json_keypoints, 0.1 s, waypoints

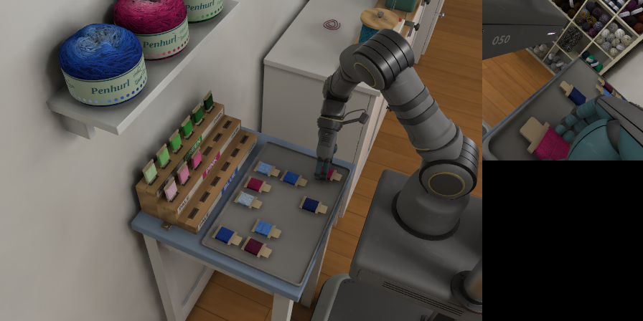R 311 -85 17, -10 3 -99, 2 100 3, 30, tips 13 18 104, 17 60 105, 4 61 105. Base. Camera 184 726 922, 28 -61 -74, -91 -42 0
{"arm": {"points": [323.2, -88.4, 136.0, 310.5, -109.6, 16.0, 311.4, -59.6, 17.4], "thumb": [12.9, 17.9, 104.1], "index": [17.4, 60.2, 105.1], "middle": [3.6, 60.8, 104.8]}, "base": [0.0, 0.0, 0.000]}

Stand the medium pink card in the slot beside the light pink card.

{"arm": {"points": [323.7, -72.7, 178.0, 344.4, -87.0, 59.3, 344.9, -51.9, 60.4], "thumb": [13.0, 27.6, 102.3], "index": [17.0, 51.8, 103.7], "middle": [3.6, 57.4, 104.2]}, "base": [0.3, -0.6, 0.001]}
